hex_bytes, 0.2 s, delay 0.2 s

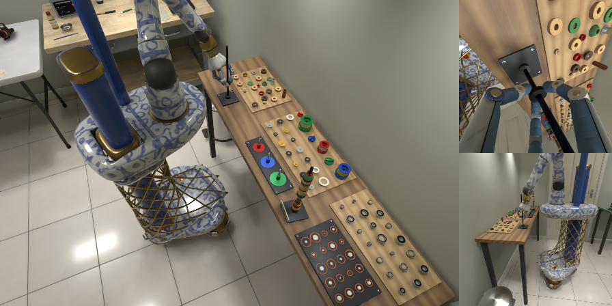R -24 878 1066, 38 90 -19, 82 -43 -39, 24, tips 0 -16 145, 19 11 146, -19 12 146. Base. Camera 1760, -1 81 59, 100 1 0

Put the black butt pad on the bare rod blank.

80179D8F4800800800EDF800800800800800800800800800800800800
